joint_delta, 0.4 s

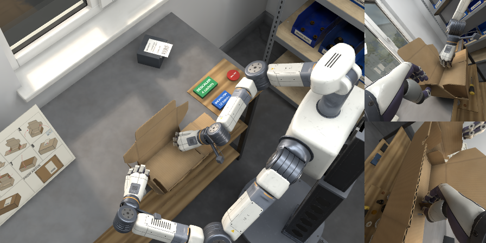R joints 60 -8 -92 87 13 -79 31, 484 197 820, 47 -29 -83, 54 84 1, 0, tips 15 42 122, 22 53 124, 4 54 123, -12 54 120, -27 53 109. L joints 14 54 15 73 115 -95 -76, 478 458 938, 21 -48 -85, -34 78 -53, 24, tips 16 -34 121, 20 -69 124, 4 -75 124, -12 -78 122, -28 -80 109. Torso joints 659. Base. Camera 8 929 2538, 27 -41 -87, -82 -57 1

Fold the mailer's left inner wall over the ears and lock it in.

R492500495481509515497500t505531483i498482491m501493497r500499499l500499500 L504493447634485545583526t499524503i500494501m500501501r500502500l500502500 T499 B500500500
